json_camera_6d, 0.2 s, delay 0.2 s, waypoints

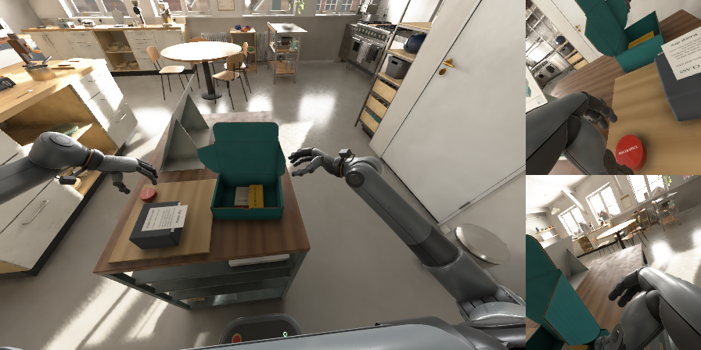R 112 -33 618, -88 34 33, -1 -72 70, 56, tips 16 10 124, 27 83 125, 6 84 124, -16 83 121. L -435 36 621, 2 69 72, -84 40 -37, 70, tips 17 -4 123, 28 -90 125, 6 -91 125, -16 -90 121. Base. Camera 1413, 0 -69 -72
{"right": {"position": [0.112, -0.033, 0.618], "rotation": [-0.473, -0.612, -0.634, -0.010, -0.716, 0.698], "gripper": 0.056, "thumb": [0.016, 0.010, 0.124], "index": [0.027, 0.083, 0.125], "middle": [0.006, 0.084, 0.124], "ring": [-0.016, 0.083, 0.121]}, "left": {"position": [-0.435, 0.036, 0.621], "rotation": [0.544, 0.598, -0.589, -0.839, 0.403, -0.366], "gripper": 0.070, "thumb": [0.017, -0.004, 0.123], "index": [0.028, -0.090, 0.125], "middle": [0.006, -0.091, 0.125], "ring": [-0.016, -0.090, 0.121]}, "base": [0.000, 0.000, 0.000]}

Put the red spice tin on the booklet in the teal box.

{"right": {"position": [0.112, -0.033, 0.618], "rotation": [-0.474, -0.617, -0.628, 0.001, -0.714, 0.700], "gripper": 0.057, "thumb": [0.016, 0.010, 0.123], "index": [0.026, 0.083, 0.125], "middle": [0.006, 0.084, 0.124], "ring": [-0.016, 0.083, 0.121]}, "left": {"position": [-0.434, 0.063, 0.652], "rotation": [0.539, 0.600, -0.591, -0.842, 0.396, -0.366], "gripper": 0.070, "thumb": [0.017, -0.003, 0.123], "index": [0.028, -0.090, 0.125], "middle": [0.006, -0.090, 0.125], "ring": [-0.017, -0.090, 0.121]}, "base": [0.000, 0.000, 0.000]}
